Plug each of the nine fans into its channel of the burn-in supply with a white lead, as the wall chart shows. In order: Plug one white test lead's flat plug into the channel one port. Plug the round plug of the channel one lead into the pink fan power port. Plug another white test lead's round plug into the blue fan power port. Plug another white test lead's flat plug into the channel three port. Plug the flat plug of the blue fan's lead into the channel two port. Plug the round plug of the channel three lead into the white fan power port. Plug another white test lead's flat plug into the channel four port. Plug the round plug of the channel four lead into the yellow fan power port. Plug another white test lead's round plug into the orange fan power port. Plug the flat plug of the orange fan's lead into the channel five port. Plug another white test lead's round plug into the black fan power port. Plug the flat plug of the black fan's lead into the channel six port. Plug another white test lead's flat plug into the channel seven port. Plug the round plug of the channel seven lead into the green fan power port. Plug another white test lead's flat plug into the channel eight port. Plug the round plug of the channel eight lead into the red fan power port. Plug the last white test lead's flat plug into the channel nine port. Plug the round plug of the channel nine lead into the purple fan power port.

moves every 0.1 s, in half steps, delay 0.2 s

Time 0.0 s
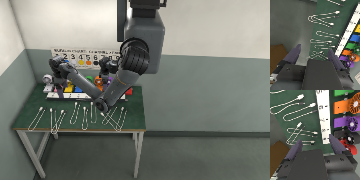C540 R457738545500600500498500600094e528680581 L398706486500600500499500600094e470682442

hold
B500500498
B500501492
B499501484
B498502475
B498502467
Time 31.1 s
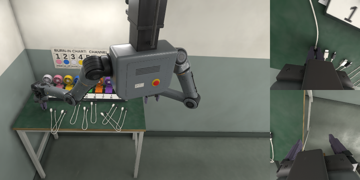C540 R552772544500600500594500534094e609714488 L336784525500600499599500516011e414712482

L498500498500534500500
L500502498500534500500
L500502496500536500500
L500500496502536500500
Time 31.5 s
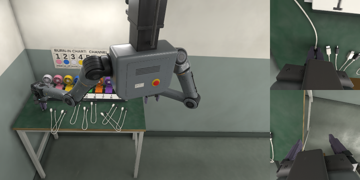C540 R552772544500600500594500534094e609714488 L336784524500600499599500488011e413712481

L498500498502534500500
L498502498500534500500
L498502498500536500500
L498500498500536498500
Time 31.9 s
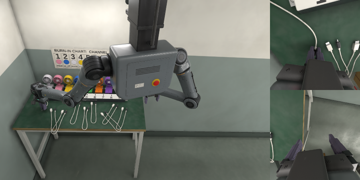C540 R552772544500600500594500534094e609714488 L336784523500600500592500461011e412712479

L498500498500534498500
L498502498500534500500
L498502498500536500500
L498502498500536500500
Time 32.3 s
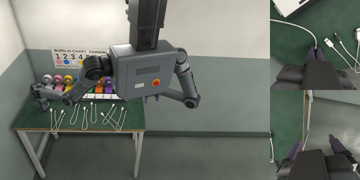C540 R552772544500600500594500534094e609714488 L335784523500600500578500438011e410711478

L496502500500534500500
L496504502500534500500
L496504502500536500500
L498504502500536500500
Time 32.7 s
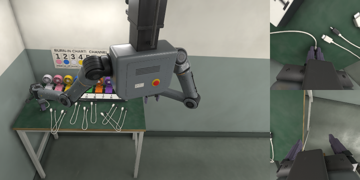C540 R552772544500600500594500534094e609714488 L334785523500600499558500419011e407709477

L496504504502536500500e490494500
L496506506502536500500e490492502
L498506506500534500500
L496504506500532500500
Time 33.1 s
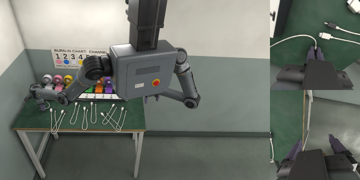C540 R552772544500600500594500534094e609714488 L334786523500600500537500407011e404707477

L496504504500528500500
L498504504500520500500
L498502502500510500500
hold
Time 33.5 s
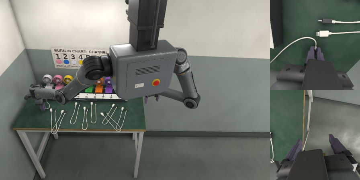C540 R551772544500600500594500534094e609714488 L333787525500600500509500400011e401704477

hold
hold
L502500500500500500514
L502500500500500500504
hold
